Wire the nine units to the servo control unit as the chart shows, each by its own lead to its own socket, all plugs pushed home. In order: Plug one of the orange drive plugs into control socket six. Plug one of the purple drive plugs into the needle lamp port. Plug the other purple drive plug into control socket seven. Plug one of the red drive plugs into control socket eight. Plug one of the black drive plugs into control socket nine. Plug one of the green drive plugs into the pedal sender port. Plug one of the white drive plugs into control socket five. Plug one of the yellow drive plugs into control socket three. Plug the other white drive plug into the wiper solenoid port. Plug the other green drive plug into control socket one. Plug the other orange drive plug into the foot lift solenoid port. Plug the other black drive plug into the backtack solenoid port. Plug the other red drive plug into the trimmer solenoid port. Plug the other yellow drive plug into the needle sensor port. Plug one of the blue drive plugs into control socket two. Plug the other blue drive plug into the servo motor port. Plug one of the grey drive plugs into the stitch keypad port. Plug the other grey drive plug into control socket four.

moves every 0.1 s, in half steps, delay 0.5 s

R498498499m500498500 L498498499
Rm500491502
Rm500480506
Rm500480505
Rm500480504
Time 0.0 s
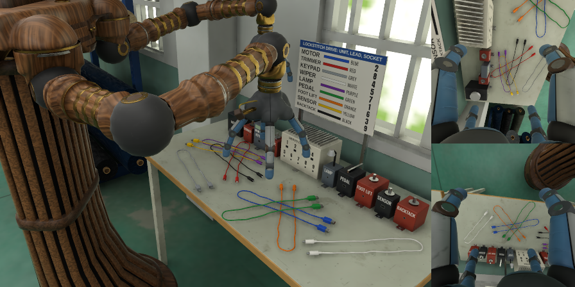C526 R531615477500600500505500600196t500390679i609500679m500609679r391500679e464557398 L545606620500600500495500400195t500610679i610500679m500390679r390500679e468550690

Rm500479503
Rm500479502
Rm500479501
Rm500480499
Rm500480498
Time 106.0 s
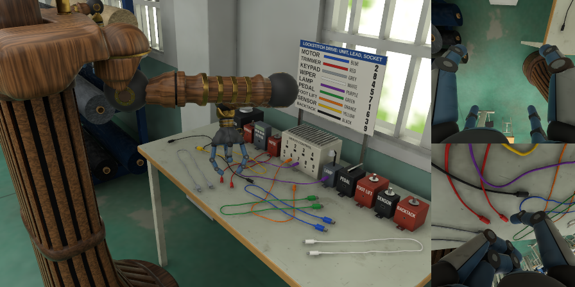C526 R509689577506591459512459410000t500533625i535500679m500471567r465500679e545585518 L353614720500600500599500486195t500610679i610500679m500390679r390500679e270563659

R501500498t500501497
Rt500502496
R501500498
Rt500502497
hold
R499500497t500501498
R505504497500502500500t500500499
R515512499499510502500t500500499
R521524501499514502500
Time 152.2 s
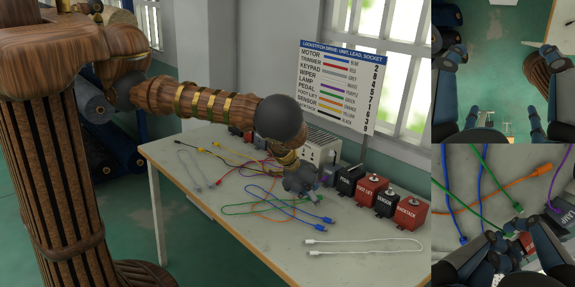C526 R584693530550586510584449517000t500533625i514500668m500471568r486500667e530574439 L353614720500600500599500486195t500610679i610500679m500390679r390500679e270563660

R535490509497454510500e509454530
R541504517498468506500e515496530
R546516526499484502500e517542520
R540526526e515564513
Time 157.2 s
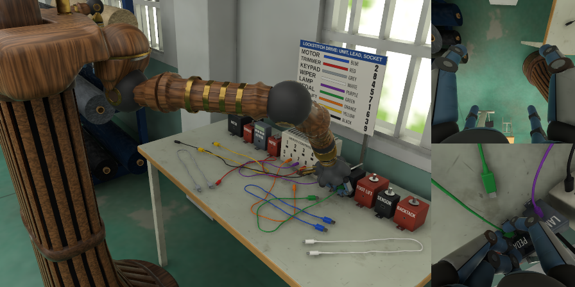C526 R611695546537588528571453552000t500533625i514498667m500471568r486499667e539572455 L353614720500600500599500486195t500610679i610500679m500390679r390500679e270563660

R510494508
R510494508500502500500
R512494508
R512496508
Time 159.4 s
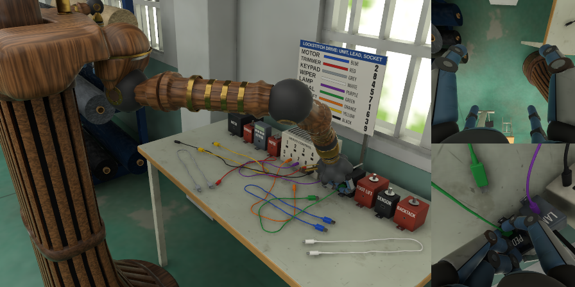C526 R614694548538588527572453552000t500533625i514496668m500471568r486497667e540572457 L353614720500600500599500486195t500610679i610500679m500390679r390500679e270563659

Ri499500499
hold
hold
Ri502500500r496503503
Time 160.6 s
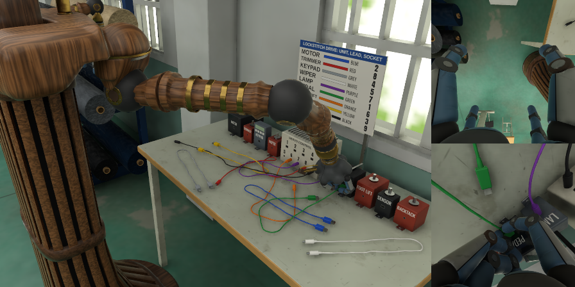C526 R613694547538588527572453552000t500533625i513498666m500471568r486498667e539572457 L353614720500600500599500486195t500610679i610500679m500390679r390500679e270563659

Ri504501502r496500502
Ri504500502r496500502
Ri504500502r496500502
R499496497i505500503r495500503
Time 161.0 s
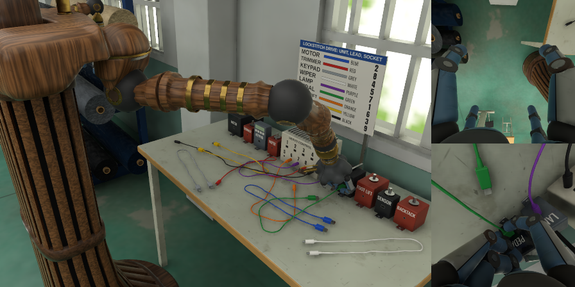C526 R613694548538588527572453552000t500533626i518499669m500471568r481500670e539572457 L353614720500600500599500486195t500610679i610500679m500390679r390500679e270563659

R492486493i505500503r495500503
R483472486i505500503r495500502
R472450470500496500500i505500502r495500502
R460430453500488500500i505500502r495500502e473428455
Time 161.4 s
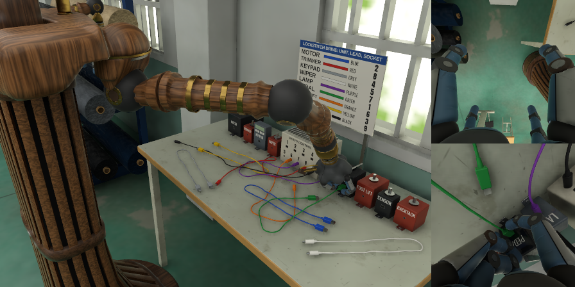C526 R613694548538588527572453552000t500533625i522500671m500471568r477500673e539572457 L353614720500600500599500486195t500610679i610500679m500390679r390500679e270563659

R459430440500476500500i504500502e464420448
R462442435499468502500e459434445
R473460441499464502500r498500501e461478439
R481476454499464502500i502500501r498500501e463522433
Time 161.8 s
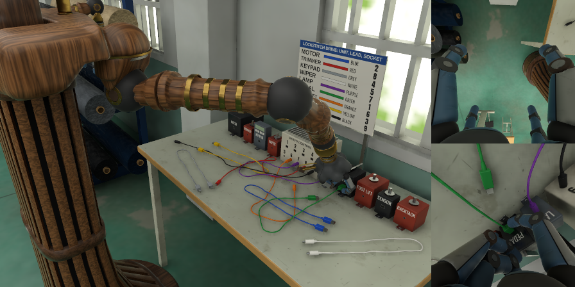C526 R609689545538588528571453553000t500533625i528500674m500471568r471500675e537566452 L354614720500600500599500486195t500610679i610500679m500390679r390500679e270563659

R485486462501464503500e464560429
R485488463499458502500r499500501e465578434
R485490463499454502500i501500501r499500501
R486492464499452502500r499500501
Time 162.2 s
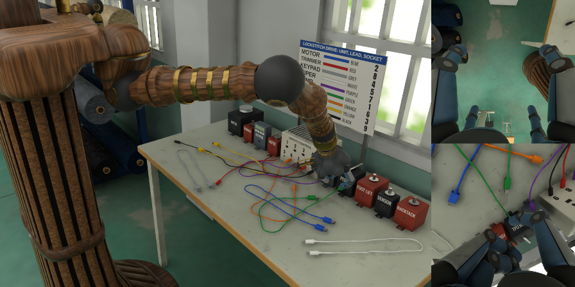C526 R601675531530589535556454569000t500532626i531500676m500471568r468500677e528553439 L353614720500600500599499486195t500610679i610500679m500390679r390500679e270563659

R487494468499450502500i501500501r499500501
R488496471499450502500i501500501e493544489
R490498474500450500500e500538500
R490500472500450500500i501500501e504534506
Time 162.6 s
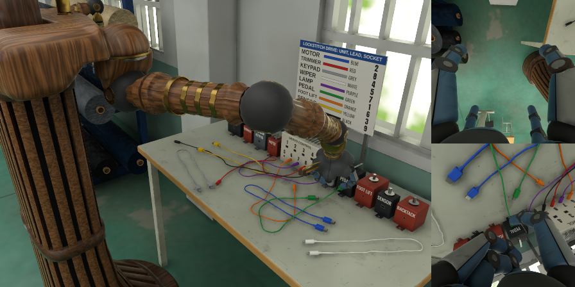C526 R597673523517589542532455583000t500533625i533500677m500471568r466500678e520566425 L353614719500600500599500486195t500610679i610500679m500390679r390500679e270564660

R488502471497450501500e512524514
R490498474498450499500e513518517
R489498475498450499500e520514523
R489500475498450499500e518510523
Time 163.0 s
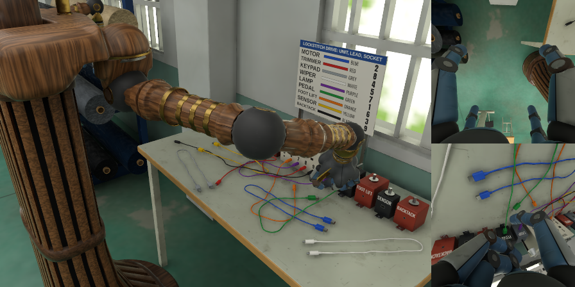C526 R594672517500589545499455589000t500533626i534500678m500471568r465500679e518576422 L353614720500600500599500486195t500610679i610500679m500390679r390500679e270563660

R489500475498450499500e521508526
R490498474498450499500e522504528
R487500475497450501500e524502531
R486502472498452499500e519500525
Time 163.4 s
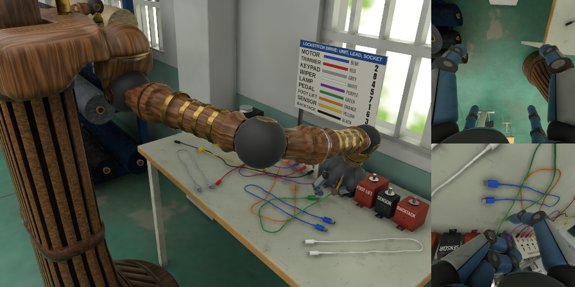C526 R591672511484590541465456583000t500533625i535500679m500471568r465500679e520581425 L353614719500600500599500486195t500610679i610500679m500390679r390500679e270563660

R486502472498452499500e519500525
R485500468498450499500e516496522
R484504465496450499500e515500520
R480508458496450499500e507496511
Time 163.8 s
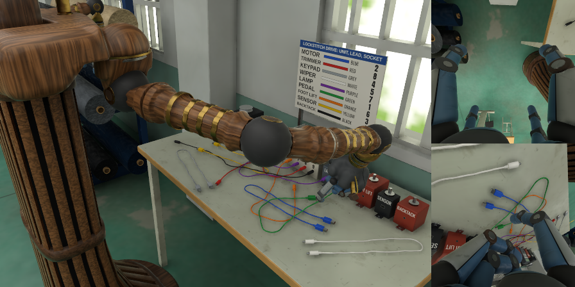C526 R589673506470590532437456564000t500533626i535500679m500471568r465500679e524582429 L353614720500600500599500486195t500610679i610500679m500390679r390500679e270563660

R474514450498450499500e498496499
R469526439500456500500e491502489
R467540434500464500500e485512480
R474548450498476499500e486518485
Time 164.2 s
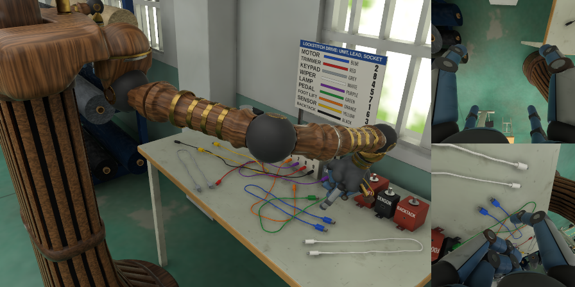C526 R585673498462591518417458537000t500533625i535500679m500471568r465500679e526582433 L353614720500600500599500486195t500610679i610500679m500390679r390500679e270564660

R486550472498488499500e496524499
R495538490
R499524497
R498510499
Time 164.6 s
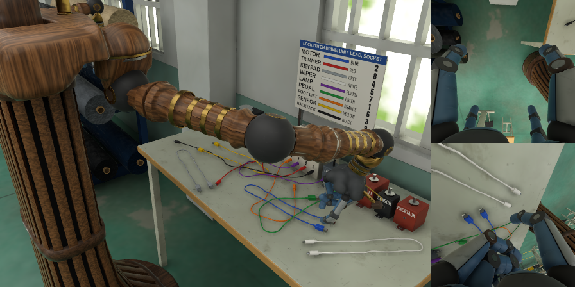C526 R579679486459591506410458512000t500533625i535500679m500471568r465500679e524583430 L353614720500600500599500486195t500610679i610500679m500390679r390500679e270564660

hold
hold
hold
R500498500
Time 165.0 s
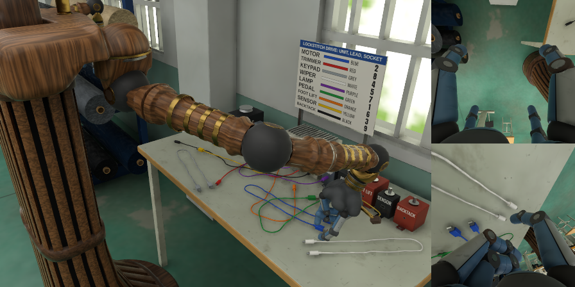C526 R578688482458591504410458507000t500532626i535500679m500471568r465500679e523587430 L354614720500600500599500486195t500610679i610500679m500390679r390500679e270563660

hold
hold
hold
R499510504500494500500
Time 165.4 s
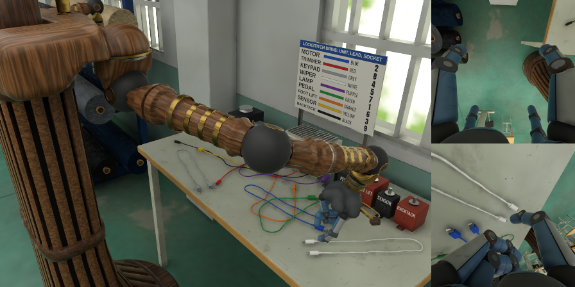C526 R578688482458591503409458508000t500533625i535500679m500471568r465500679e523587430 L353614720500600500599500486195t500610679i610500679m500390679r390500679e270563660

R499524510500486500500
R500538513500484500500
R500544513501486498500e513522523
R498536508501492498500e508516515
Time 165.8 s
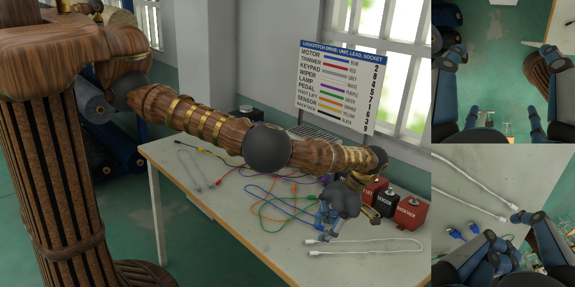C526 R578688482458591503409458507000t500532626i535500679m500471568r465500679e523587430 L353614720500600500599500486195t500610679i610500679m500390679r390500679e270563660

R498522499e505514510
Re503506505
R498502499
hold
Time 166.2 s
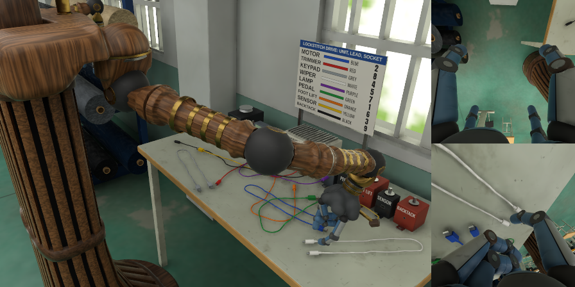C526 R578697485458591499409458497000t500533625i535500679m500471568r465500679e526592434 L354614720500600500599500486195t500610679i610500679m500390679r390500679e270564660

hold
hold
Ri499500500r501500500
Ri498500499r502500499
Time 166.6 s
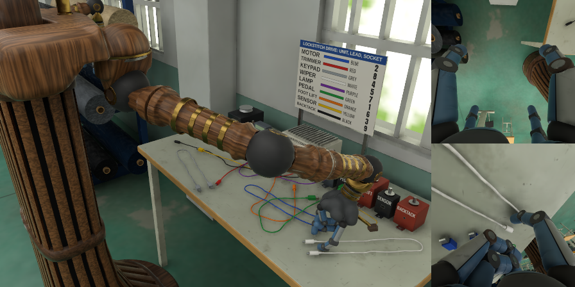C526 R578699485459591499409459497000t500533626i535500679m500471568r465500679e526593435 L353614719500600500599500486195t500610679i610500679m500390679r390500679e270563660

hold
Ri498500499r502500499
Ri498500499r502500499
Rr502500499
Ri498500499r502500499
Ri498500499r502500499
Rr502500499
Ri498500499r502500499
Ri498500499r502500499
Rr502500499
R496502499i483500491r517500491
R492518499r517500491
R488534498500504500500i484500491r516500491
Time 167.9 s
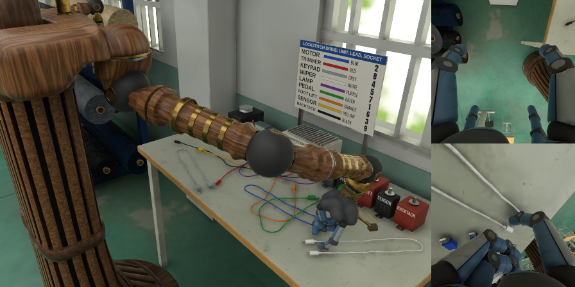C526 R578699485459591499409459497000t500533625i530500676m500471568r470500676e526593435 L353614720500600500599500486195t500610679i610500679m500390679r390500679e270563660

R490526497i485500489r515500489
Ri485500489r515500489
R496504499i486499488r514498488
R498502499i486498488r514498488
R498496499
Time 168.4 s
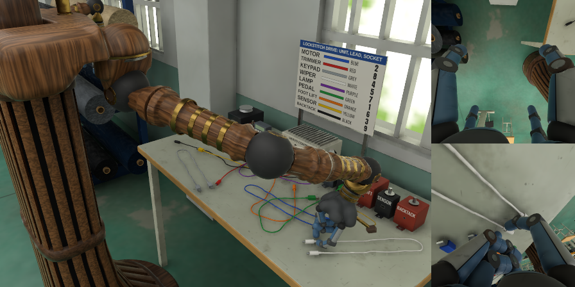C526 R577703485458591500409458499000t500533626i511501666m500471568r489501666e526596435 L353614720500600500599500486195t500610679i610500679m500390679r390500679e270563660

R499488497
R499476497499500502500i487500489
R501462498500500506500e508480507
R500454500501500511500e516478516
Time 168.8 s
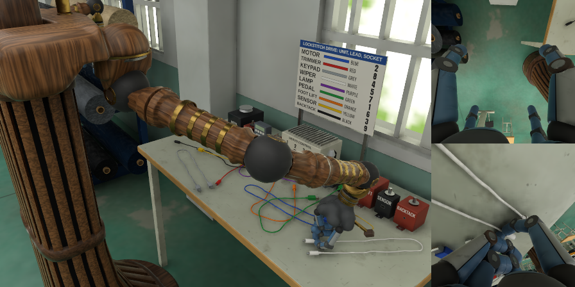C526 R576704485459591500409459499000t500533625i509500663m500471568r491500663e525596435 L353614720500600500599500486195t500610679i610500679m500390679r390500679e270563660

R500450500499500515500
R500448500500500519500
R501450498499500521500
R498464499499500516500
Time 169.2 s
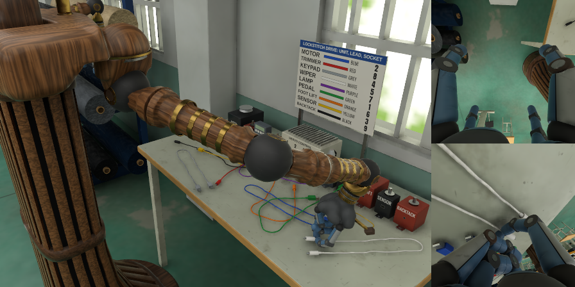C526 R576698485456590500410456499000t500533625i509499663m500471568r491499663e526594434 L353614720500600500599500486195t500610679i610500679m500390679r390500679e270563660

R498478499501500511500
R499488497
hold
hold
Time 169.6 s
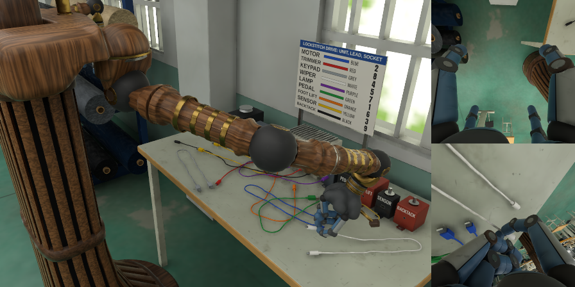C526 R576687485445583500417445499000t500533625i509499663m500471568r491499663e529591439 L354614720500600500599500486195t500610679i610500679m500390679r390500679e270563660

hold
R490492505498504499500e501492498
R479482514498510499500e494486485
R462468527500520500500e481482467
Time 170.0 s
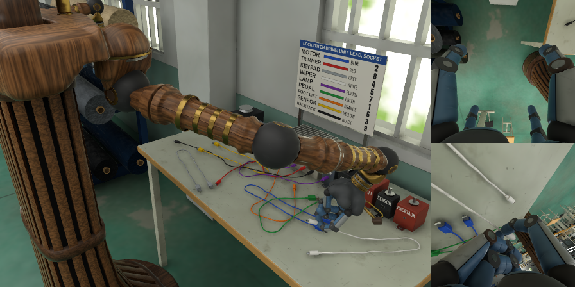C526 R576685485442581500419442499000t500533625i509499663m500471568r491499663e530591440 L353614720500600500599500486195t500610679i610500679m500390679r390500679e270563660

R446456537502530501500e470480450
R440448541502534501500e462478443
R438448543501536503500e462482448
R437450545501536503500e460482449
R439450545501536503500e459478451
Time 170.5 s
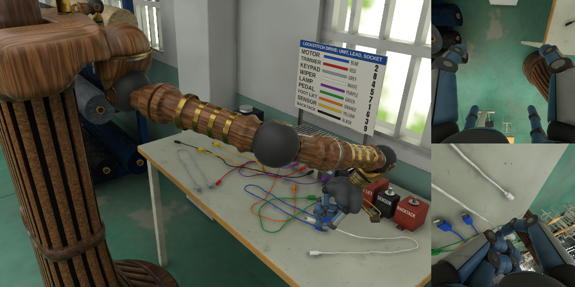C526 R572682489442581504419442506000t500533625i509499663m500471568r491499663e528588436 L354614720500600500599500486195t500610679i610500679m500390679r390500679e270564660

R439450545501536503500e462476456
R439450545501536503500e459480457
R440450548504534501500e462480462
R441454552504532501500e465476465
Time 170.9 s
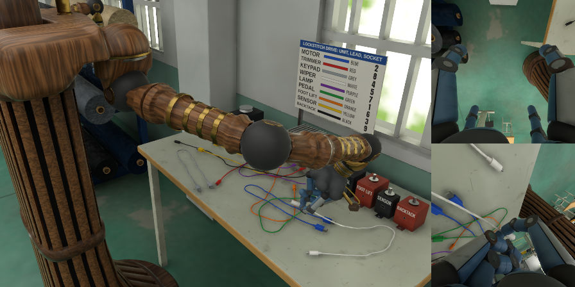C526 R560672497445582516422442524000t500533625i509499663m500471568r491499663e519582424 L353614719500600500599500486195t500610679i610500679m500390679r390500679e270563660

R443458557502532501500e471482474
R446460562502532501500e475480479
R449464565504530501500e485478489
R449466567503530503500e490478492
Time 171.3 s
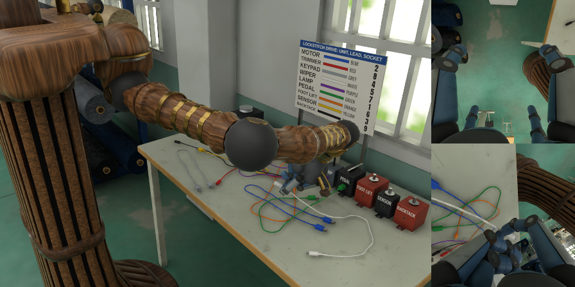C526 R546661510452582531432442546000t500533625i509499663m500471568r491499663e510576415 L353614720500600500599500486195t500610679i610500679m500390679r390500679e270563660

R450466568502530501500e497474501
R452470569502528501500e501470503
R452468571502528501500e509464511
R452468571503528499500e511456516
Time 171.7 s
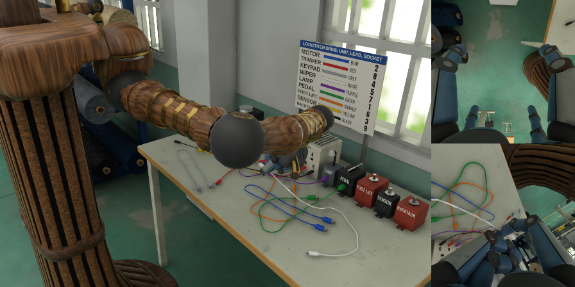C526 R536654522459582541443442558000t500533625i509499663m500471568r491499663e505571411 L353614720500600500599500486195t500610679i610500679m500390679r390500679e270564660

R453474573503530499500e519446527
R457480574502532501500e527440538
R469492568502532501500e533434548
R481506557503530499500e534436557
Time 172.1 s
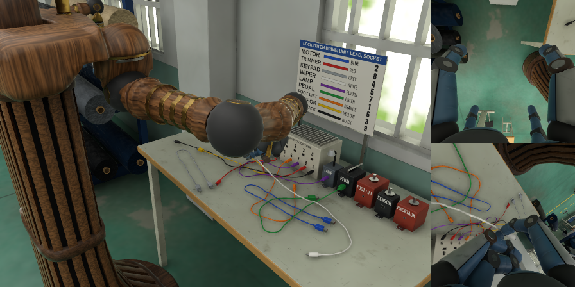C526 R526647537468581548457442569000t500533625i509499663m500471568r491499663e506563412 L353614720500600500599500486195t500610679i610500679m500390679r390500679e270563660

R488512551503530499500e534436564
R493518546503528499500e536468556
R499526542503526499500e539528536
R502532539502528501500e540586513
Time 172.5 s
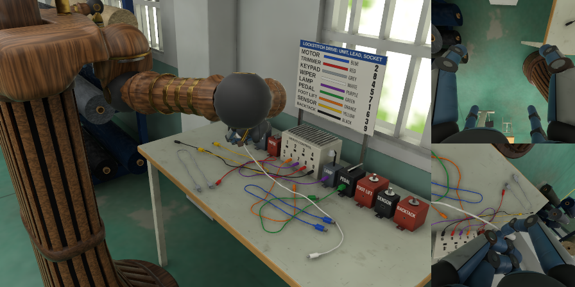C526 R516642555482582554476443578000t500533625i509499663m500471568r491499663e512549421 L353614720500600500599500486195t500610679i610500679m500390679r390500679e270563660

R508538540503532499500e541628511
R517548545503536499500e541646522
R521558553501540498500
R522564556499544497500
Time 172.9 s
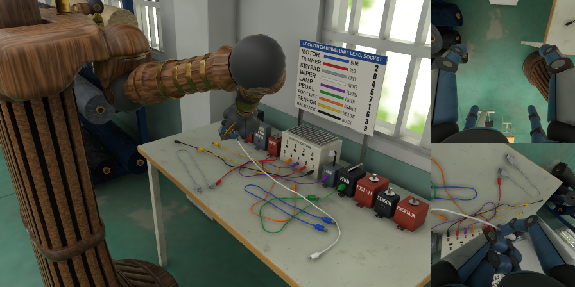C526 R515647566494582557492442581000t500533625i509499663m500471568r491499663e520544432 L353614720500600500599500486195t500610679i610500679m500390679r390500679e270563660

R528564557496548499500
R536564556491550501500
R543562554486550504500e536588615
R550556548483550507500e533560618
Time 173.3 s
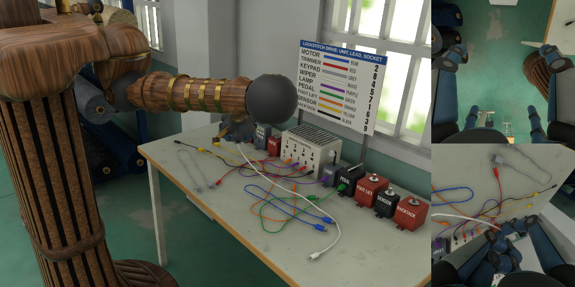C526 R518656575506581558511442580000t500533625i509499663m500471568r491499663e529573436 L353614720500600500599500486195t500610679i610500679m500390679r390500679e270563660

R557552544482548511500e528540614
R564552542481548513500e522532608
R569552541484542511500e515528597
R570554542489530509500e507526580
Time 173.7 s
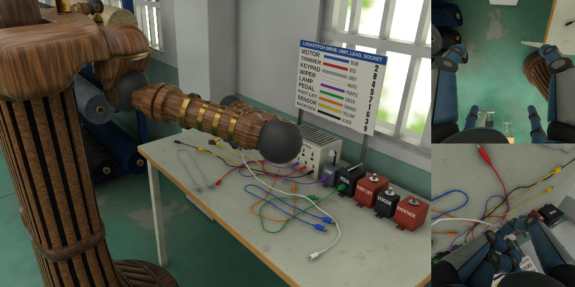C526 R527672588524585547543447574000t500533625i509499663m500471568r491499663e536598456 L353614720500600500599500486195t500610679i610500679m500390679r390500679e270563660

R569554541494518506500e502524564
R562548537e500518551
R555538533500502500500
R544530527
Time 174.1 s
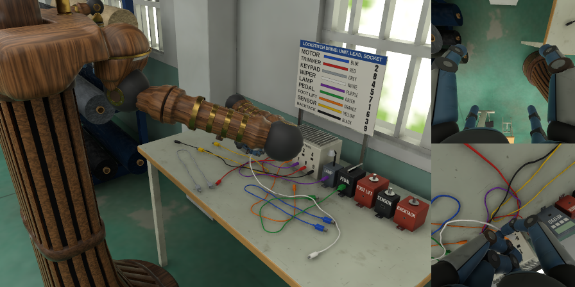C526 R541684597528592526570462560000t500533626i509499663m500471568r491499663e541605478 L353614720500600500599500486195t500610679i610500679m500390679r390500679e270563660

R533522521
R523514514
R514508509
hold
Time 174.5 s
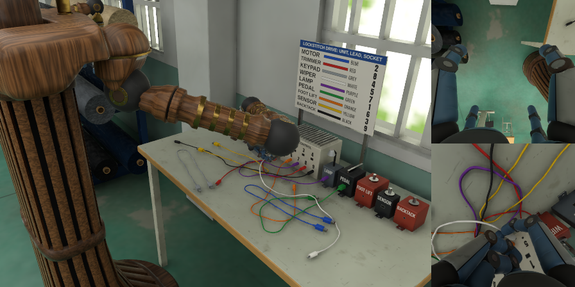C526 R553694605527594520576467555000t500533625i509499663m500471568r491499663e541609489 L353614720500600500599500486195t500610679i610500679m500390679r390500679e270563659

R501500496501502498500
hold
hold
hold
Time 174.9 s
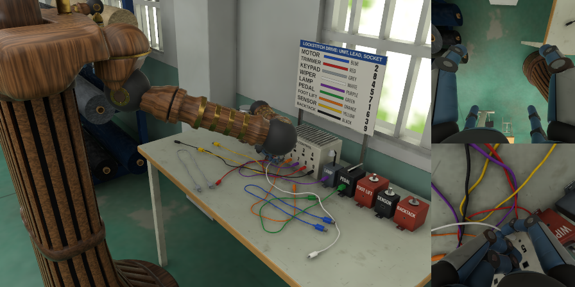C526 R560698610527594520576467555000t500533625i509499663m500471568r491499663e541611493 L353614720500600500599500486195t500610679i610500679m500390679r390500679e270563659

hold
R502498501
R506500502
R511500504
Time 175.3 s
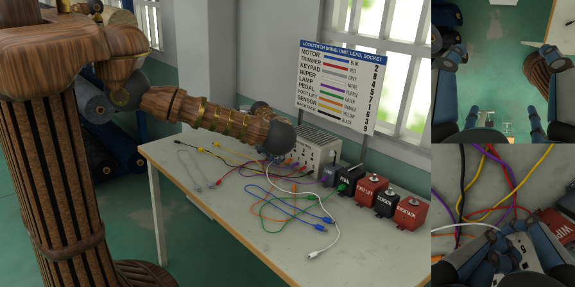C526 R560698610527594520577466555000t500533625i509499663m500471568r491499663e541612493 L353614720500600500599500486195t500610679i610500679m500390679r390500679e270563659

R513500506
R511498506
R509498505e502494513
R509498505e503492511
R508498502
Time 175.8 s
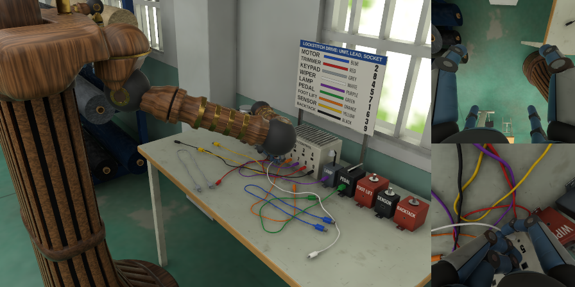C526 R562699611528594520577466555000t500533625i509499663m500471568r491499663e541612494 L353614720500600500599500486195t500610679i610500679m500390679r390500679e270563659

R508498502
R508496502
R510494503
R510492503
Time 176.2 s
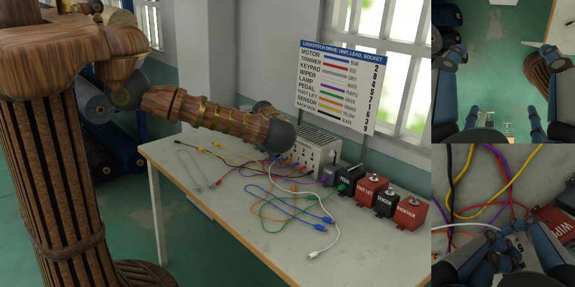C526 R564699612527594520577466555000t500533625i509499663m500471568r491499663e541611496 L353614720500600500599500486195t500610679i610500679m500390679r390500679e270563659

R511492506
R511492506
R513492506
R515492507
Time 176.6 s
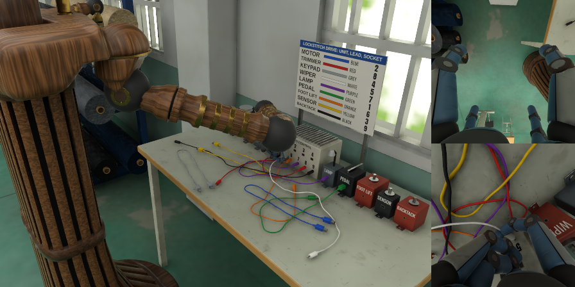C526 R565698613527594520577466555000t500533625i509497663m500471568r491497663e541611497 L353614720500600500599500486195t500610679i610500679m500390679r390500679e270563659

R514494509
R516494509
R518494510
R516494507
